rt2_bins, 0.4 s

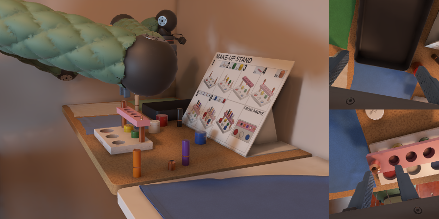R 623 -35 147, 0 0 -100, 0 -100 0, 36. L 859 176 174, 0 0 -100, 0 -100 0, 110. Base. Camera 282 -1177 354, 38 90 -22, 92 -39 0

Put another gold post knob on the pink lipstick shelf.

0 131 67 128 128 128 128 166 128 127 128 128 128 128 0 128 128 128
